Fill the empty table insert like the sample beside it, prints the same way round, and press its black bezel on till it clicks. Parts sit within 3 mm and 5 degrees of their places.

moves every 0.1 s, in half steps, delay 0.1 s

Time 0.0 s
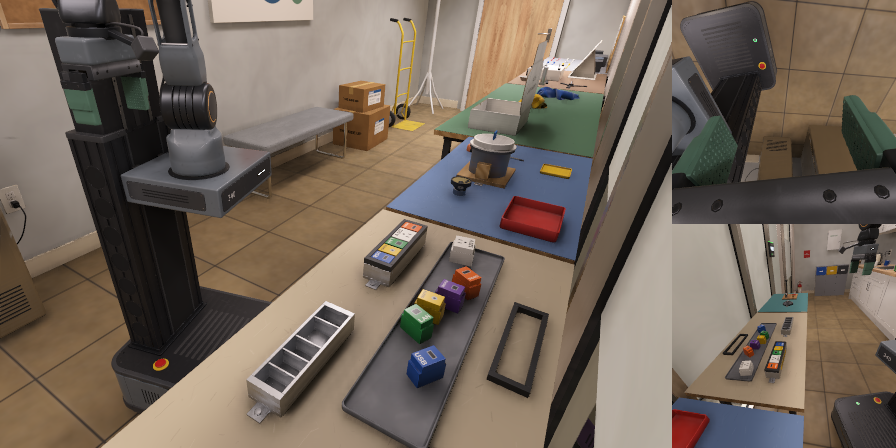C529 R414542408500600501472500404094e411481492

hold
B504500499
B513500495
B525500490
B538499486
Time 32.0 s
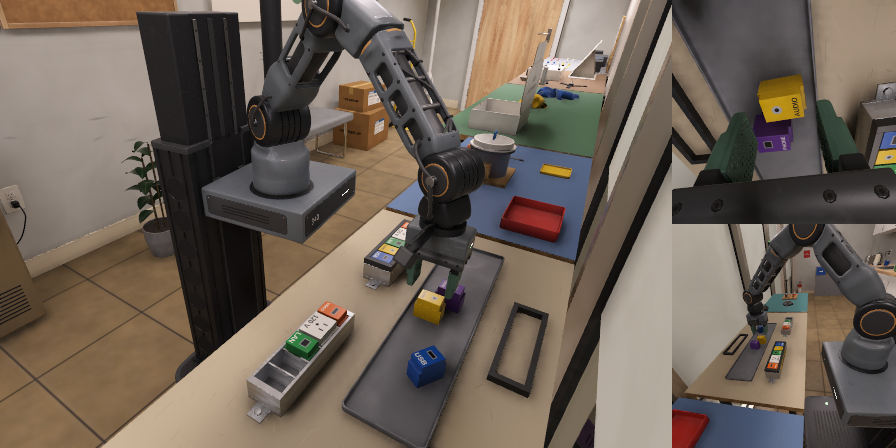C529 R544604382500600500415500552054e502501434

R501500498
hold
hold
R499506497500498500500
R500514496
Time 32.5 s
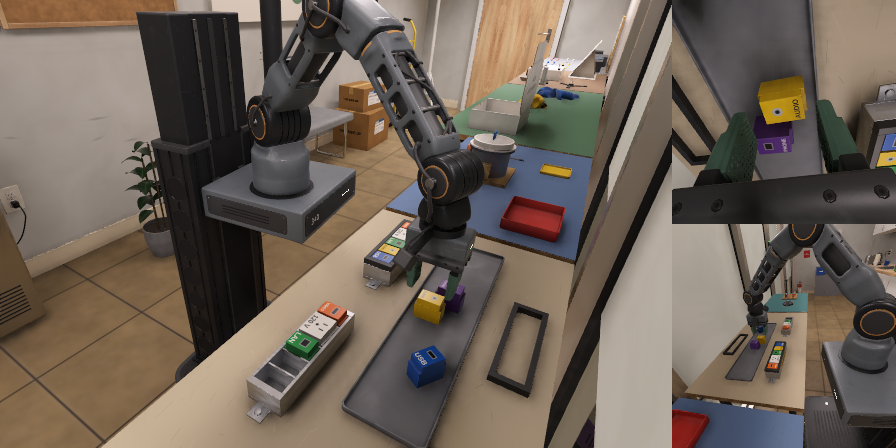C529 R544604382500600500415500552054e502501434

R502524496500498500500
R501532498500498500479
R500528500
R500518500
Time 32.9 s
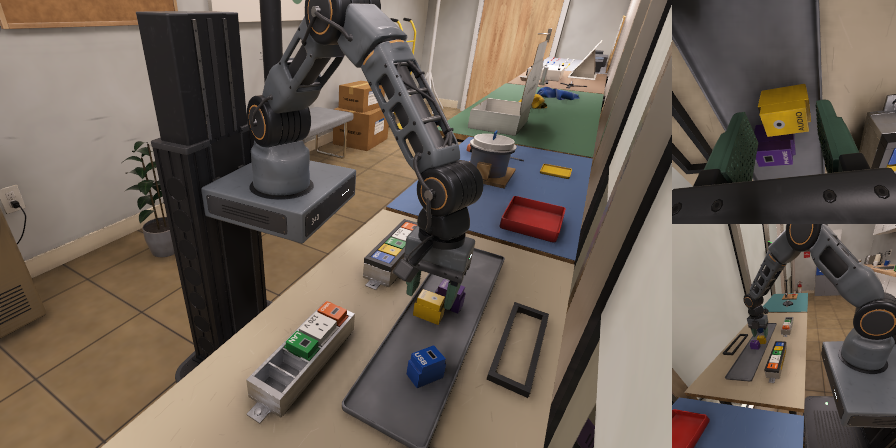C529 R544610381500600500414500551054e504504431

R500508500
hold
hold
hold
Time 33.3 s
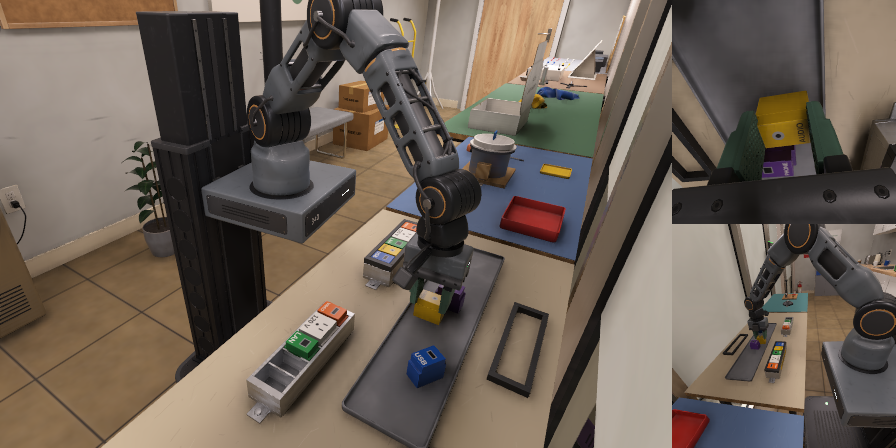C529 R544612381500600500414500551039e504505431

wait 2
R500488500
R498472499
R496450500
R489436495
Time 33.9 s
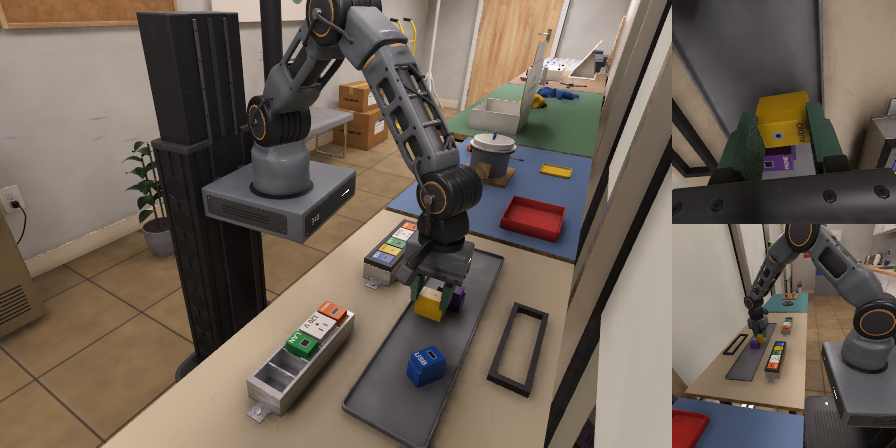C529 R544607381500600500414500551039e502502433

R467446480
R441466466
R417484451500502500500
R400496440
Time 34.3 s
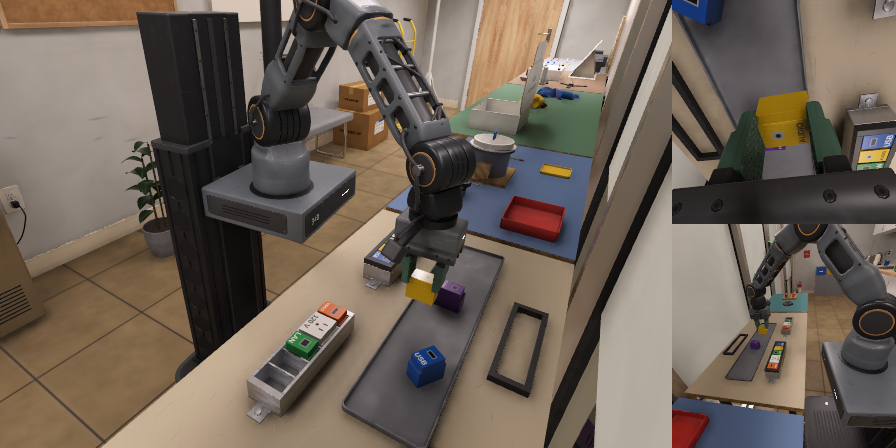C529 R534597376501600500414500551039e495498433

R394500438
R392500437499502502500
R392500437
R394500438
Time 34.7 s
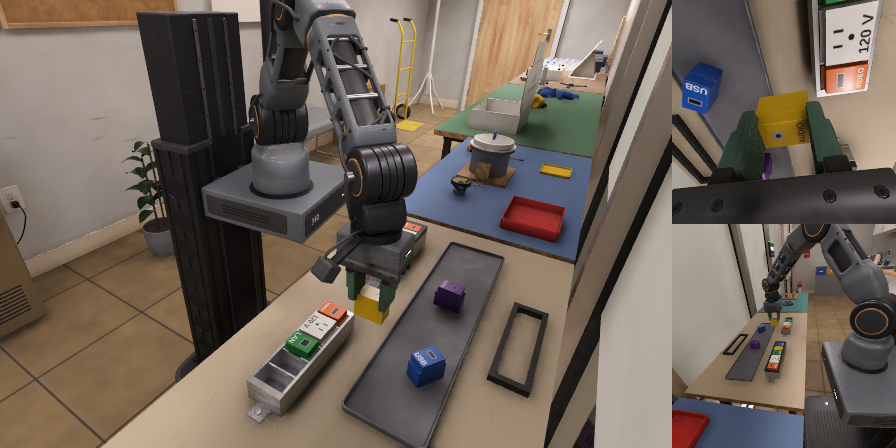C529 R511597362500600500415500552039e485499427

R399500442500502500500
R410502447
R436506462
R464512479
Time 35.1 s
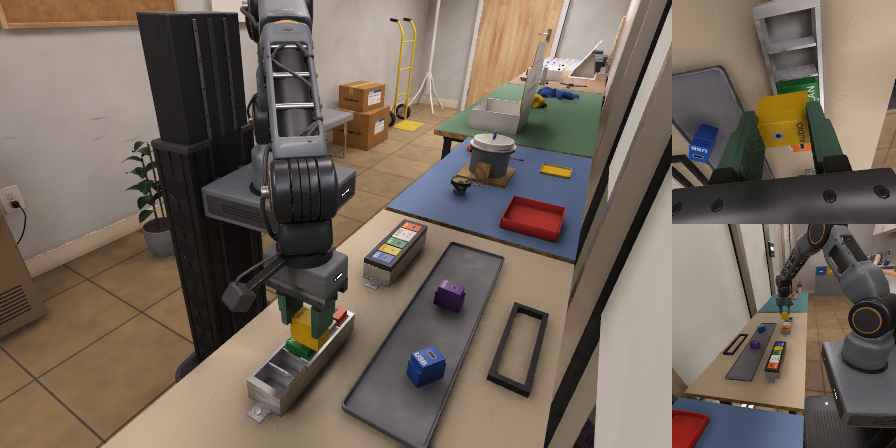C529 R490598349501600501415500553039e477504421

R484520491
R495522496
R500516500
hold
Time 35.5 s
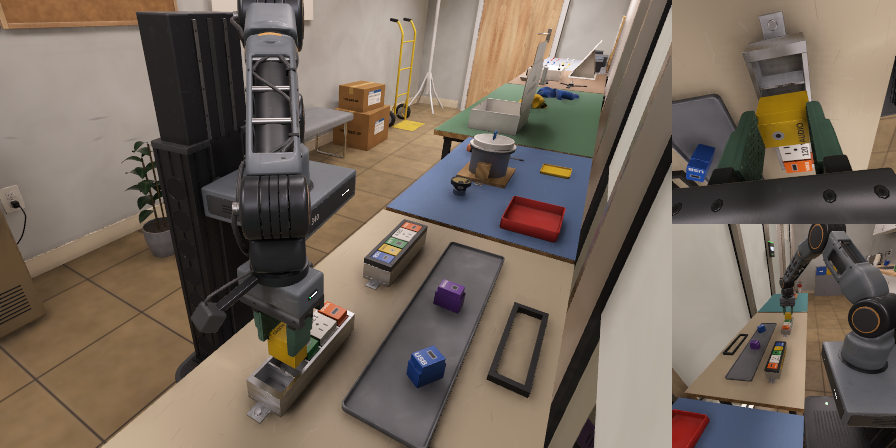C529 R486602347500600500415500553039e476506418

hold
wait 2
R500500500
R502502501500502500500
R502506501
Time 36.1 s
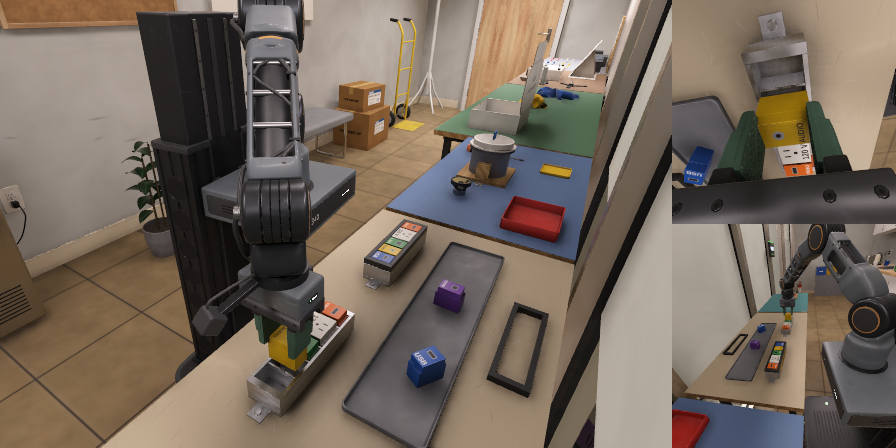C529 R487602347500600500415500553039e477506418

R500510500
R501512498
R501510498
R500510500
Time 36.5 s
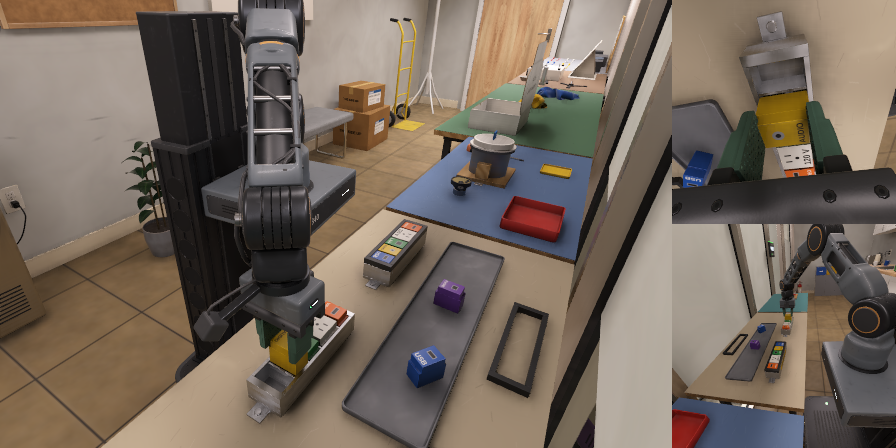C529 R487604347500600500416500553039e477507418

R500512500
R500512500
R500510500
R500510500
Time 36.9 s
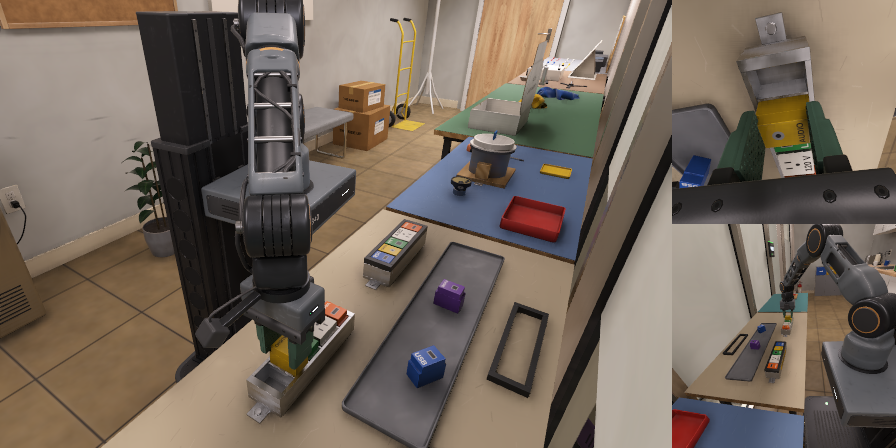C529 R487607347500600500416500554039e477508417

R500512500
R500510500
R500510500
R500510500
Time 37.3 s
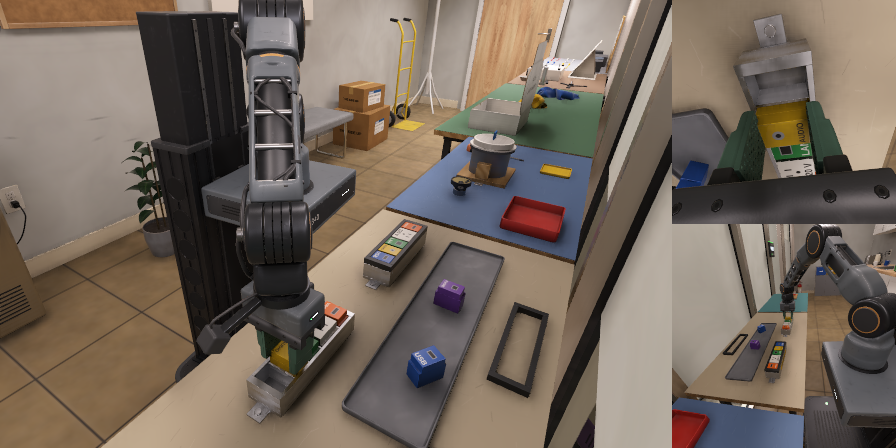C529 R487609347500600500416500553039e477509416

R500510500
R500508500
R500504500500500500510
R500502500500500500509
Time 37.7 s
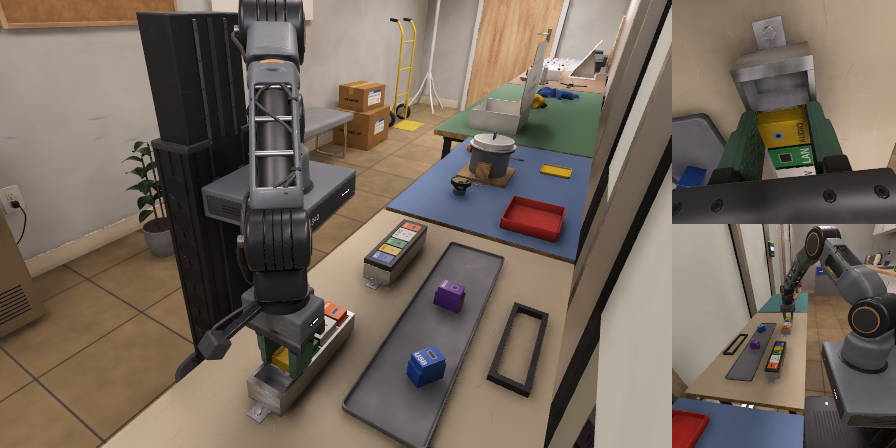C529 R487611347500600500416500554039e477510415

hold
hold
hold
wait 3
R500486500500500500506
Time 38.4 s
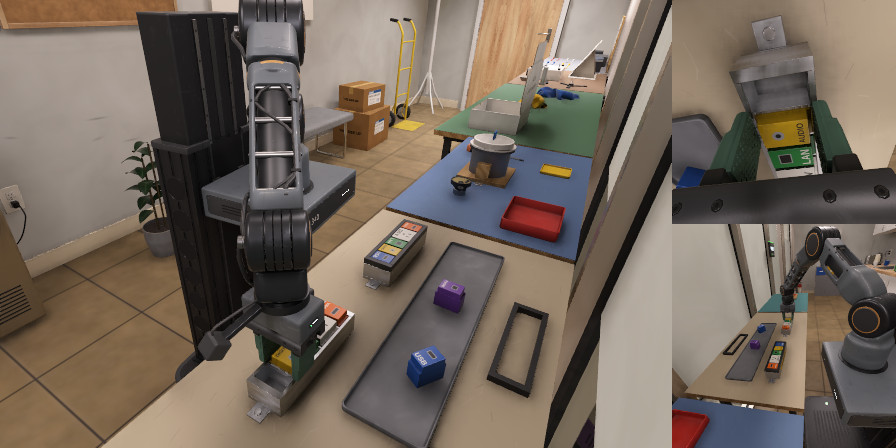C529 R487611347500600500416500554048e477510415

R503472499500498500500
R517462501500490500500
R538462504500476500500
R571474504499456502500
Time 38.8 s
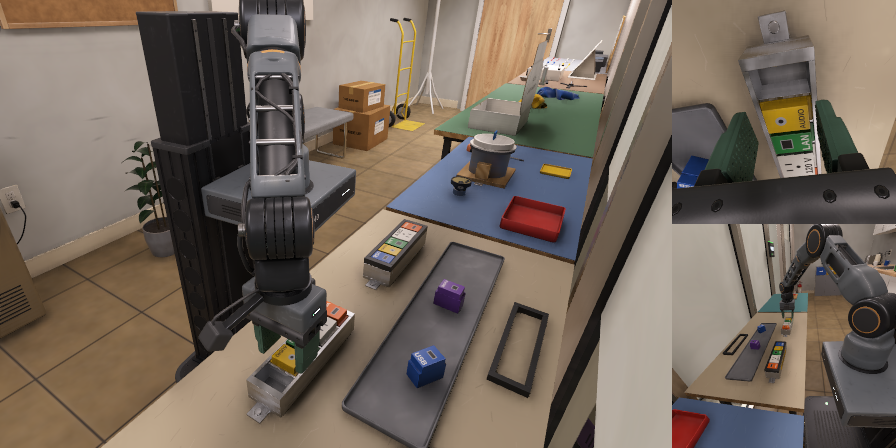C529 R489605347501600500413500549054e479507418

R601492505499438502500
R617500503500428500500
R621500505501424498500
R620500507500424500500
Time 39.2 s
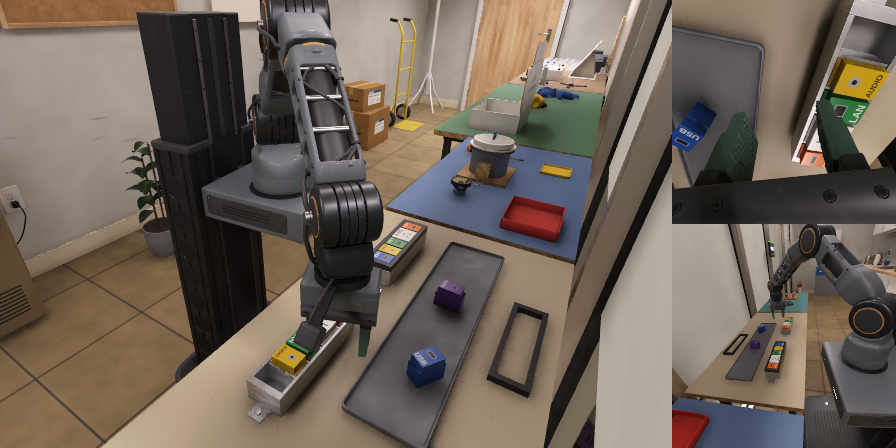C529 R512603349500600500400500502054e490510418

R614500506500430500500
R586500504500446500500
R554500503501466498500
R526506501499484497500
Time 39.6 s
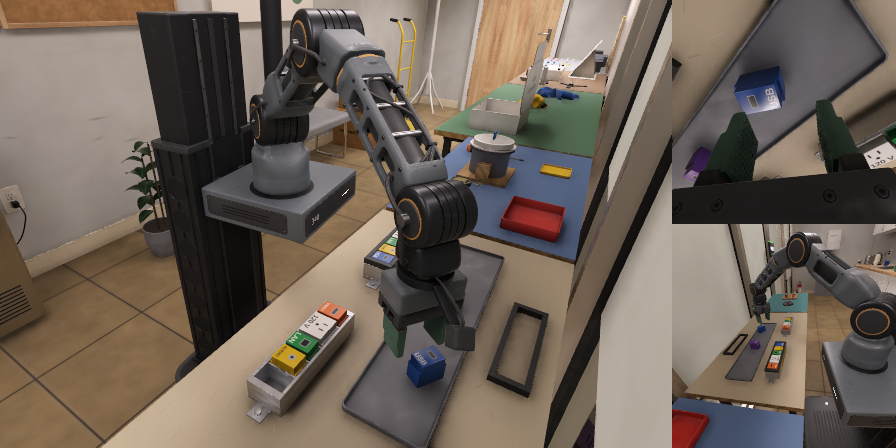C529 R533603350499600500410500456054e499515418

R507510499
R500506500500500500500
R498502499
hold
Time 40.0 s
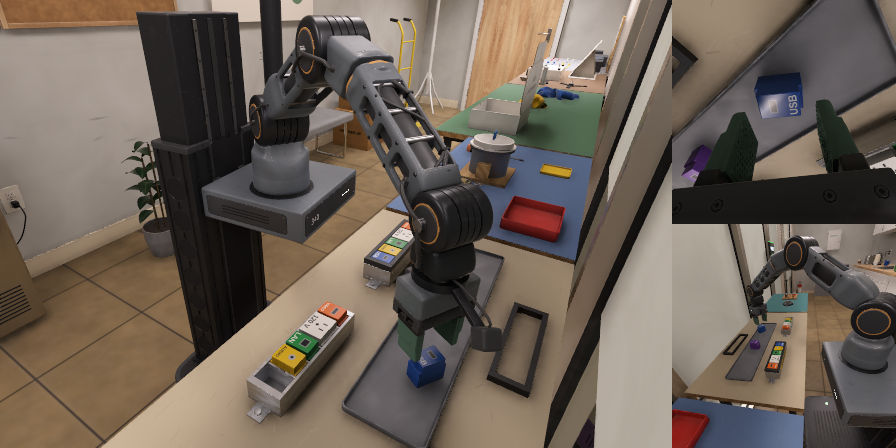C529 R535604350500600500412500452054e500516417

hold
R506506496500506500500
R511514494500510500500
R509526495500510500500
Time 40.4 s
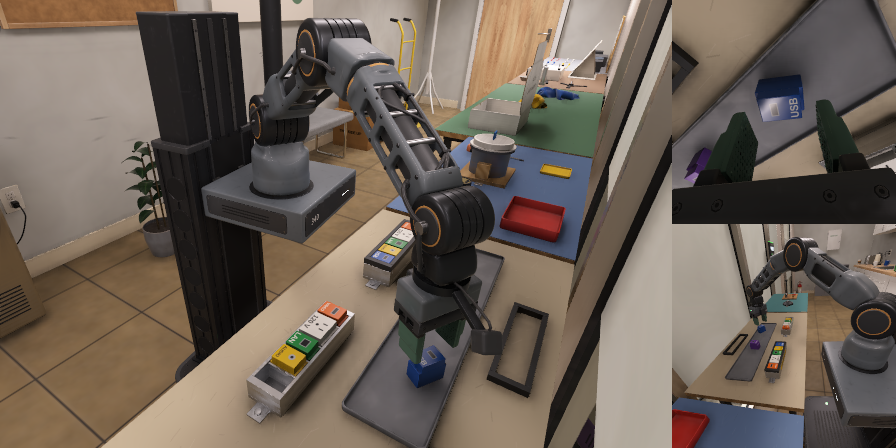C529 R537606349500600500410500456054e500518417

R504532495500506500479
R503528499
R502518501
R500508500
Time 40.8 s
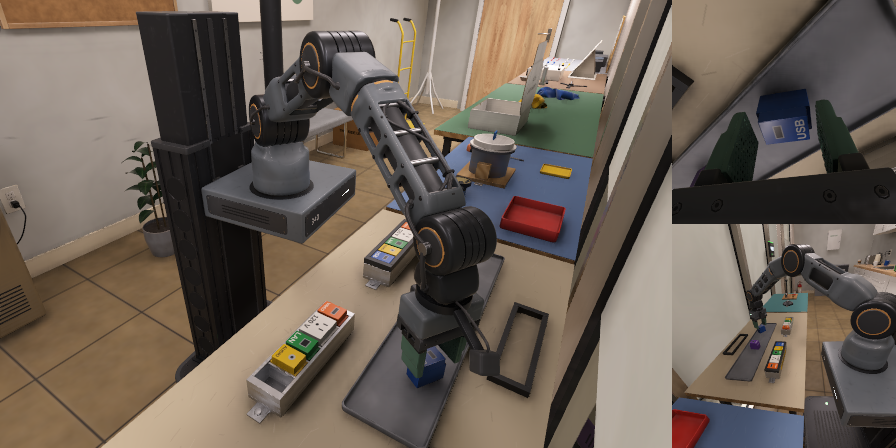C529 R537612349500600500409500458044e501521415

hold
hold
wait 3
R500490500
R500476500
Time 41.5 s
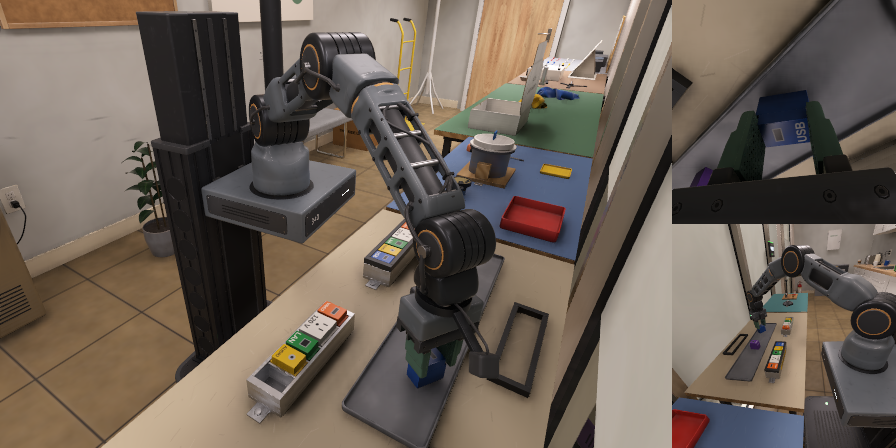C529 R537611349500600500409500458039e501521415

R497456501
R493442501500504500500
R475444497500514500500
R452458493500524500500
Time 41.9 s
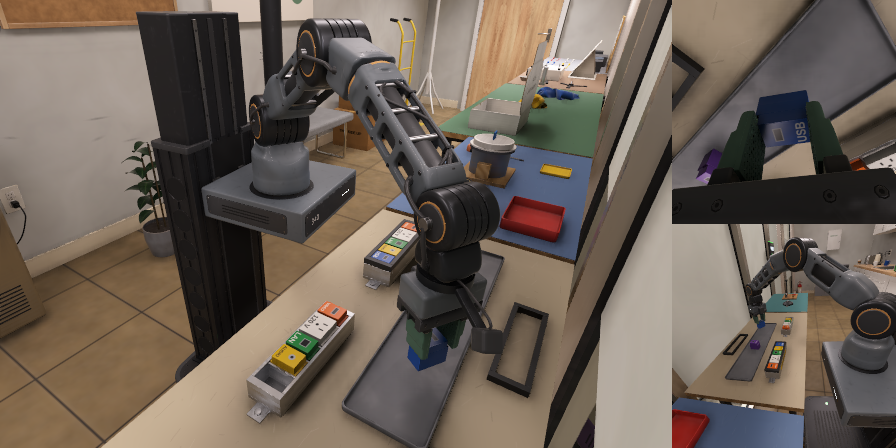C529 R535600349500600500407500462039e499515418

R424478487500538500500
R401492485500552500500
R390498485500556500500
R389500484500556500500
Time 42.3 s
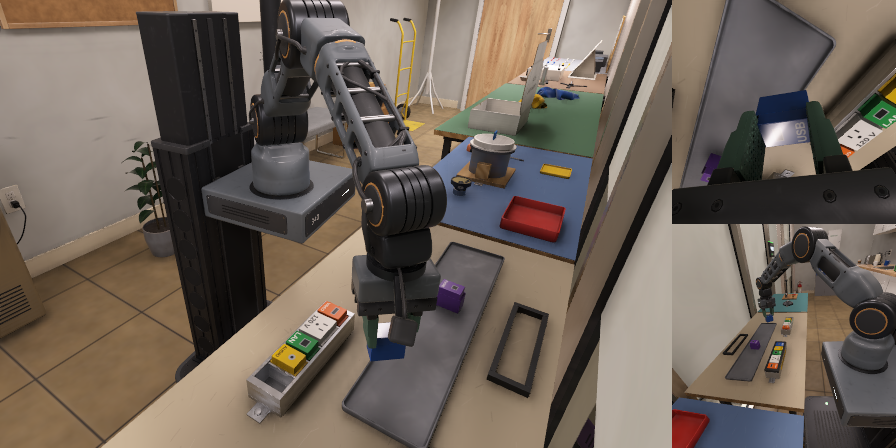C529 R515597345500600500400500497039e489510418

R389500484500558500500
R390500485502558501500
R399500484502552501500
R415502487500544500500
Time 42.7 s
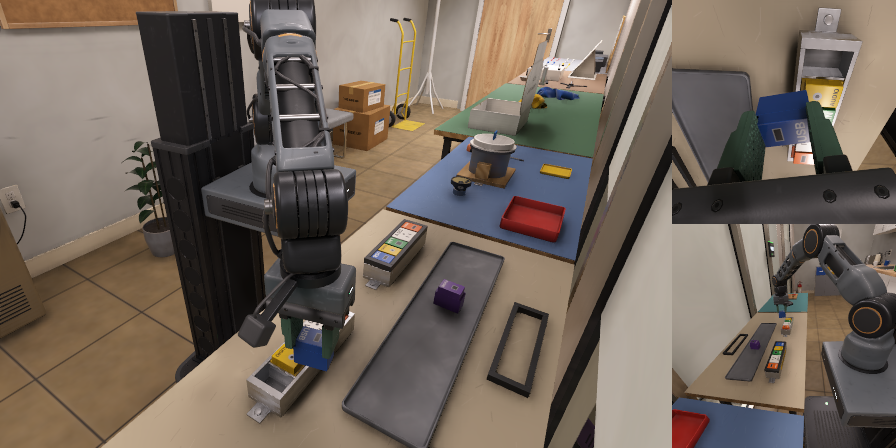C529 R491597342501600500408500540039e478508417

R442508491499528502500
R469514497499514502500
R490520498500506500500
R498522499500502500500
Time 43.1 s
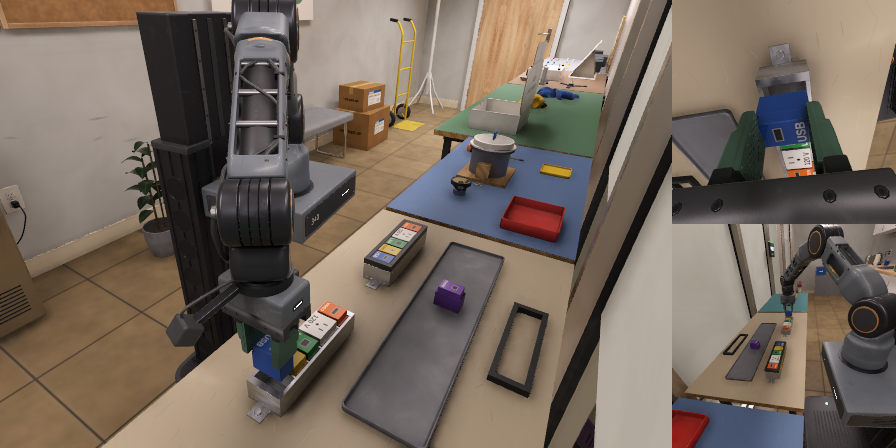C529 R482600340500600500415500553039e475509415

R500514500
hold
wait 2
R502500501
R503502503
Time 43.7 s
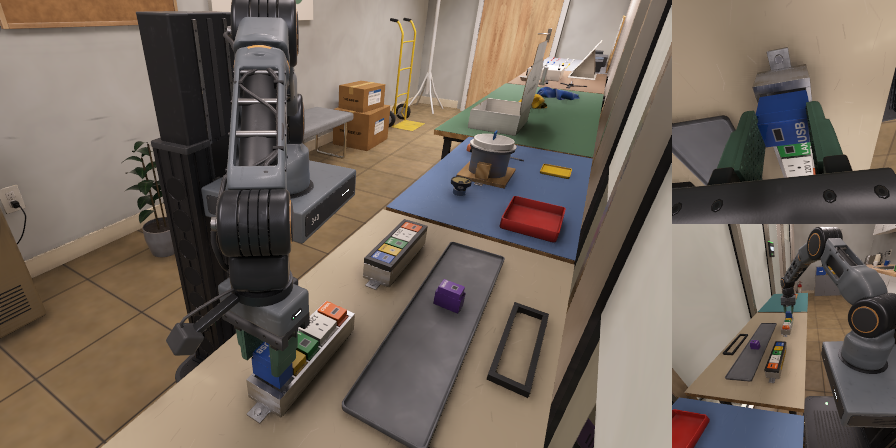C529 R482602340500600500415500553039e475510415

R503506503
R500510500
R500512500
R500510500
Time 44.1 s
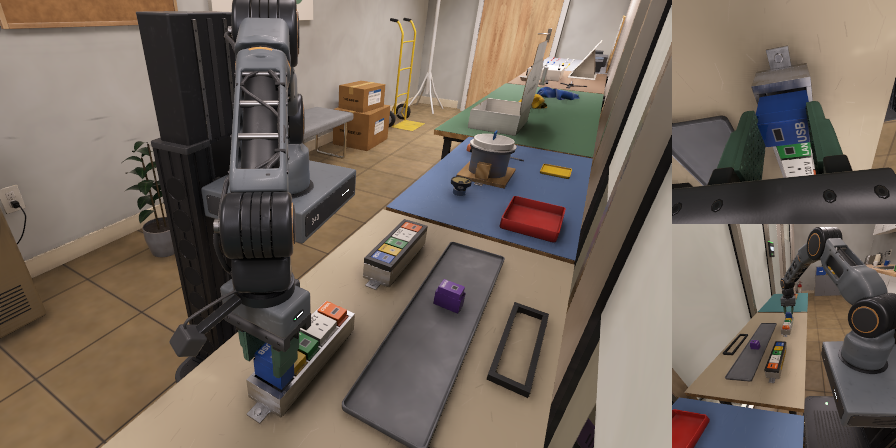C529 R482604341500600500415500553039e475511414

R500510500
R500510500
R500510500
R500510500
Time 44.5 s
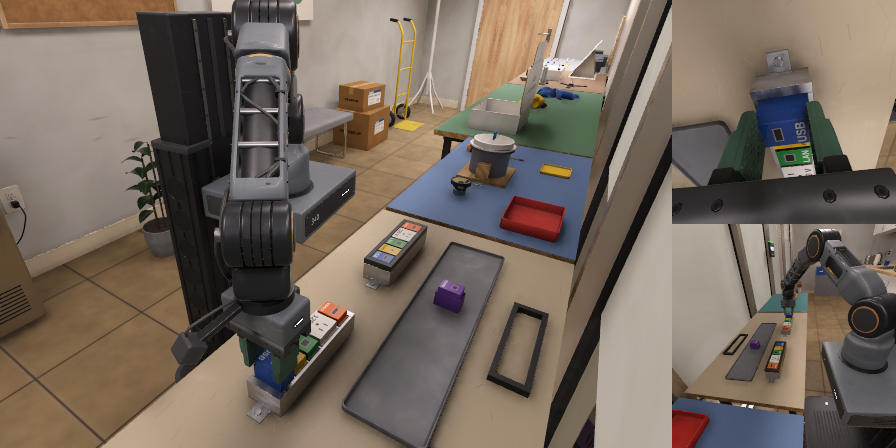C529 R482606341500600500415500553039e475512413

R500510500
R500510500
R500512500
R500512500
